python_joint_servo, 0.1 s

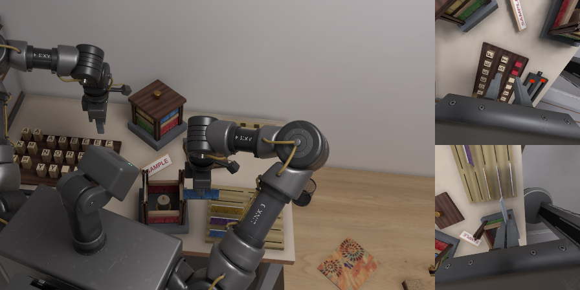R joints 132 18 -106 127 -66 30 86, 393 -123 201, 2 -4 -100, -92 -39 0, 2. L joints 132 31 -120 110 -72 31 100, 490 250 201, 0 0 -100, -90 -43 0, 28. Torso joints 720. Base. Camera -323 -337 1266, 63 16 -76, 35 -93 10
right.servo_j([2.308, 0.311, -1.851, 2.215, -1.150, 0.529, 1.509])
right.gripper.move(0.002)
left.servo_j([2.297, 0.546, -2.092, 1.922, -1.263, 0.535, 1.745])
left.gripper.move(0.028)
torso.move(0.720)
base.move(0.000, 0.000, 0.000)

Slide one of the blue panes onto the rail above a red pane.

right.servo_j([2.335, 0.191, -1.767, 2.173, -1.140, 0.585, 1.595])
right.gripper.move(0.000)
